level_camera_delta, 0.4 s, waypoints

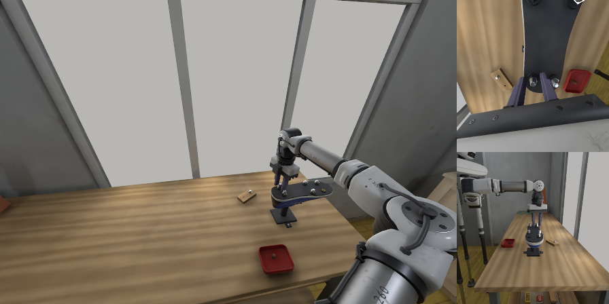R 222 449 512, 1 100 -1, 45 -1 -89, 30. Base. Camera 628, 0 49 87, 100 0 0

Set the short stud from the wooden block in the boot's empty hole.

R492469509500483500500 B500500500
